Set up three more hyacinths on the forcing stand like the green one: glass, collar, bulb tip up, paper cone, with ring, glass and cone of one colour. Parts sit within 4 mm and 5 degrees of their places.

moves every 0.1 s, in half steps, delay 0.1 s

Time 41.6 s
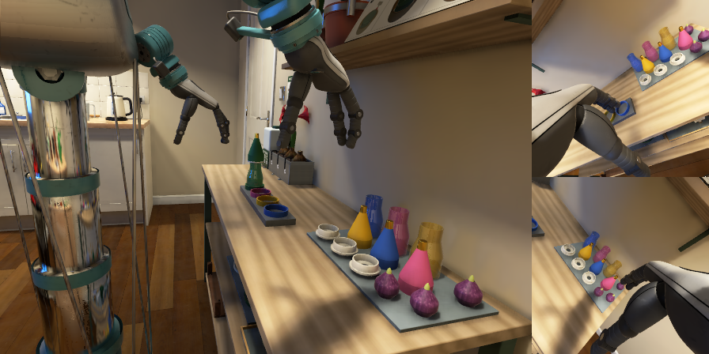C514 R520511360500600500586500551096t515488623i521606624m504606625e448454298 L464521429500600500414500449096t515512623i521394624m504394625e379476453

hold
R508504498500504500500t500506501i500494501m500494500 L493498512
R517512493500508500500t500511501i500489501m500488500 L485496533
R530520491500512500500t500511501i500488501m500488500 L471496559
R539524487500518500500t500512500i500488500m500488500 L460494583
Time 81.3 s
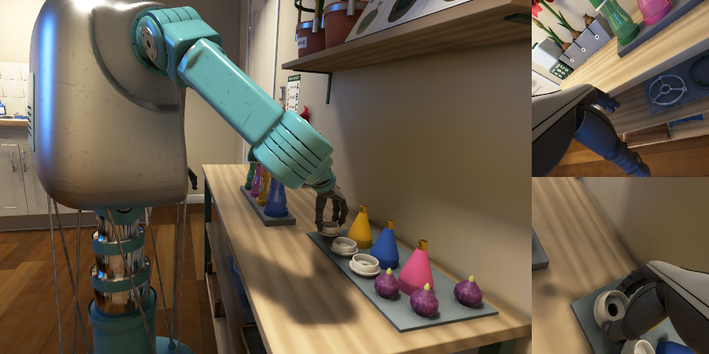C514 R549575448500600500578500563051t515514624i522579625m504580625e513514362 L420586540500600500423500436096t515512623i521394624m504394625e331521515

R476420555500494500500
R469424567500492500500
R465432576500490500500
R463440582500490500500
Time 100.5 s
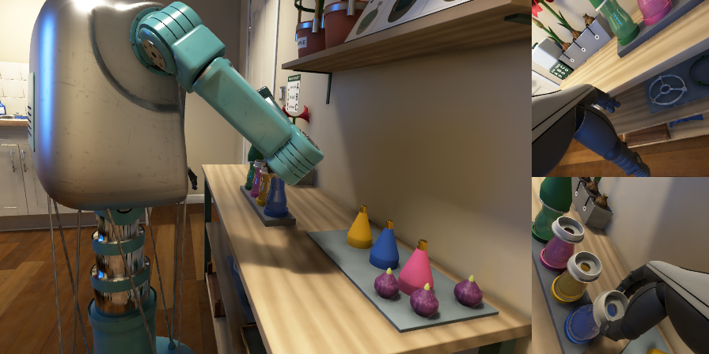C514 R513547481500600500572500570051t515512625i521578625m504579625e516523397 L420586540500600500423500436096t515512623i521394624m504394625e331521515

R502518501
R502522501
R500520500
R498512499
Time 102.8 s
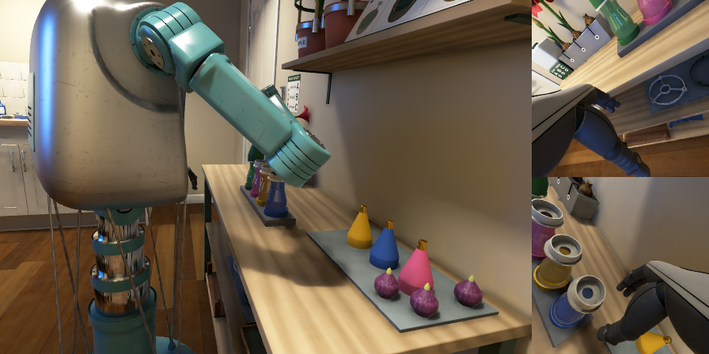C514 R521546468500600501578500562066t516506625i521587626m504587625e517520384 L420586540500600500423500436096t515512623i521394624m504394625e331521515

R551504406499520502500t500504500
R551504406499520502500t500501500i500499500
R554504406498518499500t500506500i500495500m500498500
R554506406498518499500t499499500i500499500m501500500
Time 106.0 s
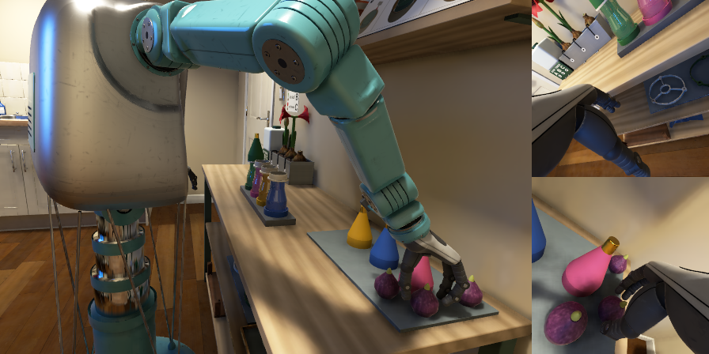C514 R578580370500600500600500498048t515515625i521578626m504578625e511481341 L420586540500600500423500436096t515512623i521394624m504394625e331521515

R500500500t500504500i500494500m500495500
Rt500505500i500494500m500495500
Rt500505500i500497500m500495500
Rt500500499i500500499m500498500
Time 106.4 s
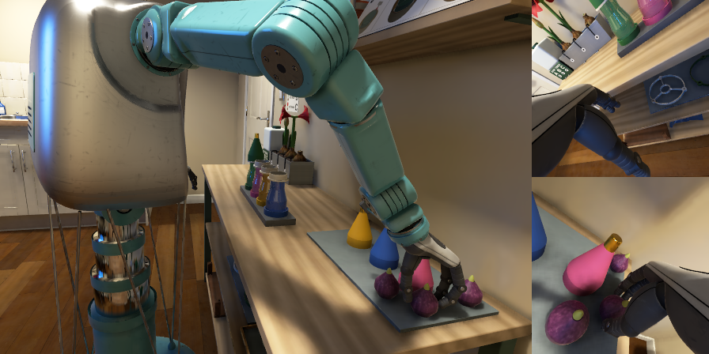C514 R578580370500600500600500498039t515518625i521572626m504572626e511482341 L420586540500600500423500436096t515512623i521394624m504394625e331521515

Rt500505499i500496499
Rt501508498i499494499m500499499
Rt500508499i499495500
R500488500m500498499
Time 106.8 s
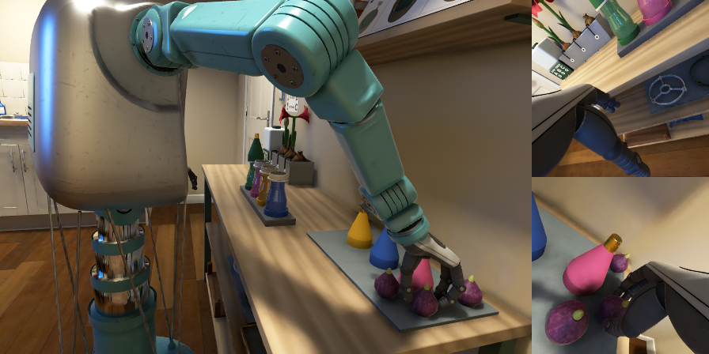C514 R578580370500600500600500498038t515518624i521571625m504572625e511482341 L420586540500600500423500436096t515512623i521394624m504394625e331521515

R499468502
R497440508i500495499
R492414517500498500500
R484404531497494500500t501507499
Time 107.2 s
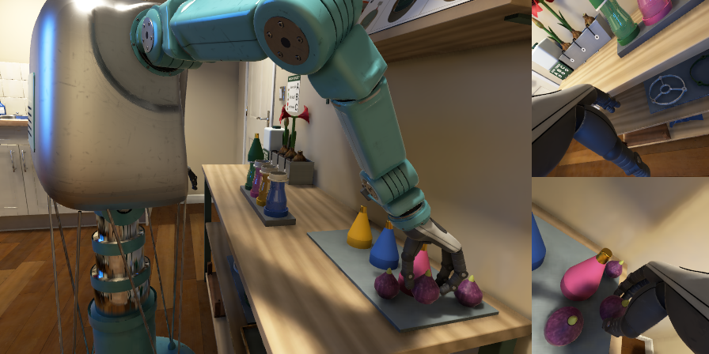C514 R578569372501600500600499499038t515519624i521571626m504572625e511470340 L420586540500600500423500436096t515512623i521394624m504394625e331521515

R474408548499492502500
R465422566500490500500
R459434577500486500500
R453450585502486501500
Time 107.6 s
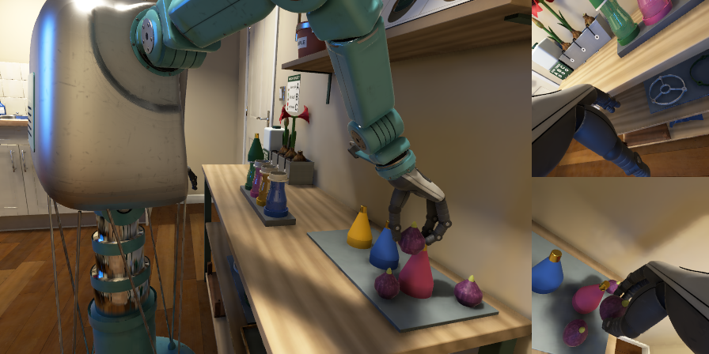C514 R571552385501600499600499506038t515519624i521571626m504572625e509457341 L420586540500600500423500436096t515512623i521394624m504394625e331521515

R451460591502486501500
R450470595500484500500
R449478597500484500500
R449484597502484501500
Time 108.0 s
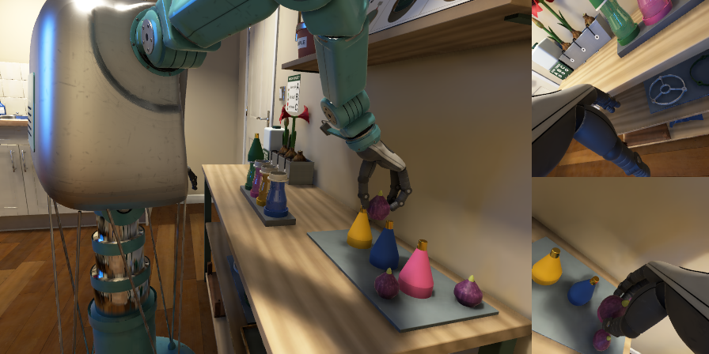C514 R560545404501600499599499517038t515519624i521571626m504572625e511461341 L420586540500600500423500436096t515512623i521394624m504394625e331521515

R449486597502484501500
R452486597500484500500
R452486597500484500500
R451488598500484500500
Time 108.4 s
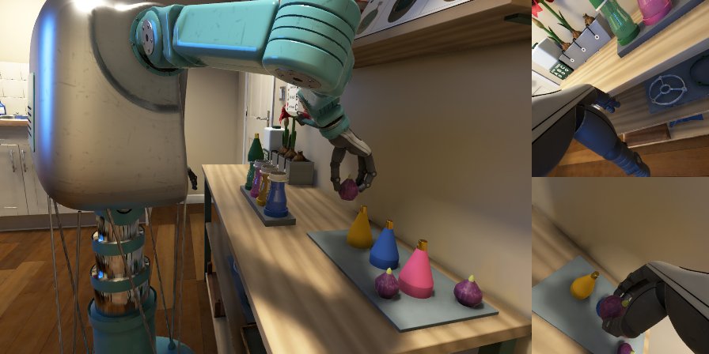C514 R550542425500600500596500528038t515519624i521571626m504572625e513490345 L420586540500600500423500436096t515512623i521394624m504394625e331521515

R449490600500484500500
R450490602500484500500
R448492601500484500500
R449494600500484500500e517552606
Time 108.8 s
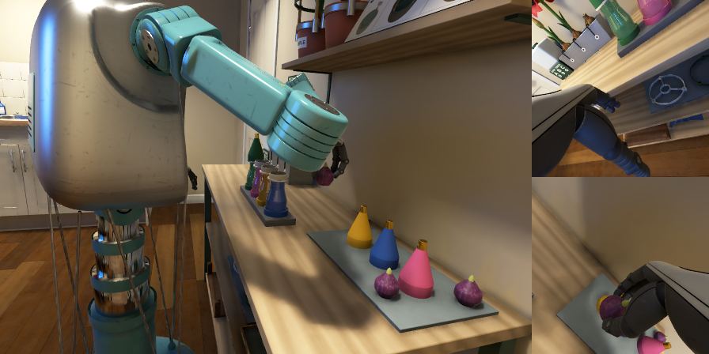C514 R539540446501600500592500539038t515519624i521571626m504572625e517511365 L420586540500600500423500436096t515512623i521394624m504394625e331521515

R451494598502484501500
R452494599502484501500
R451494601500484500500
R451494601500484500500
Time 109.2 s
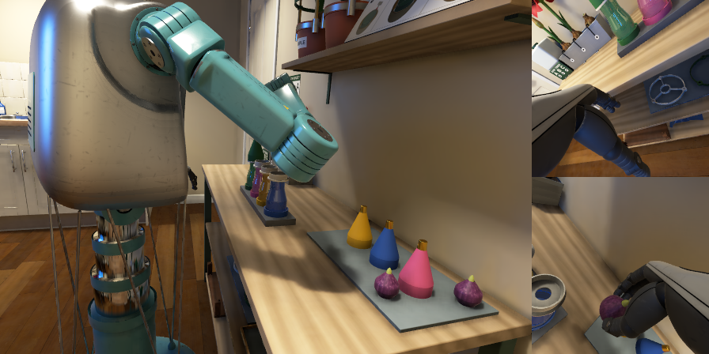C514 R529539467500600500587500550038t515519624i521571626m504572625e519519388 L420586540500600500423500436096t515512623i521394624m504394625e331521515

R452496599502484501500
R452496599502484501500
R452496599500484500500e487496596
R451498601500484500500e484490591
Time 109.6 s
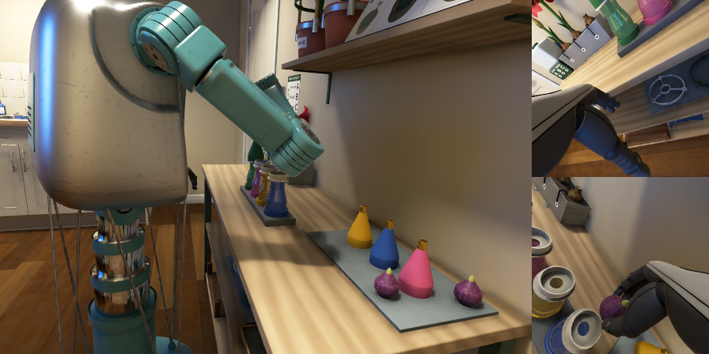C514 R519538488500600499580500560038t515519624i521571626m504572625e517520409 L420586540500600500423500436096t515512623i521394624m504394625e331521515

R452498599503484500500
R452500599503484500500
R451502601502484501500e484468581
R452504599500484500500e484462578
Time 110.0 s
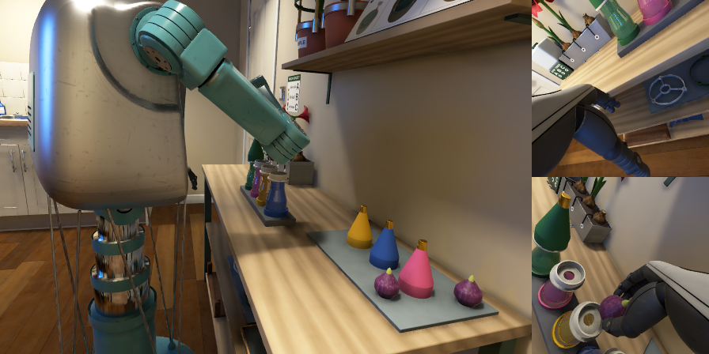C514 R508538510500600500573500569038t515519624i521571626m504572625e512516428 L420586540500600500423500436096t515512623i521394624m504394625e331521515

R456508595501484498500e471472571
R464514578503488500500e465486556
R476518552502492501500
R488516529
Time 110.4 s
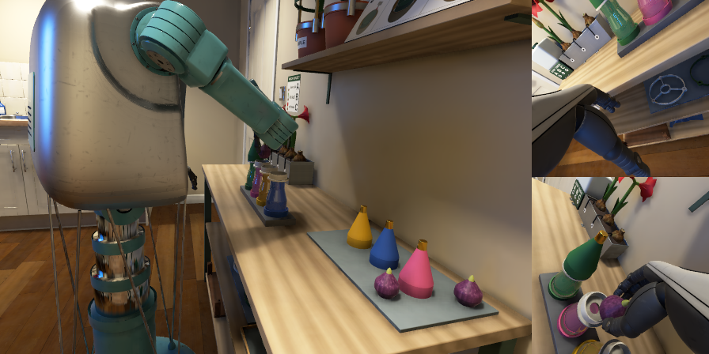C514 R501540526501600499566500575038t515519624i521571626m504572625e506512440 L420586540500600500423500436096t515512623i521394624m504394625e331521515

R496510512502498501500
hold
hold
hold
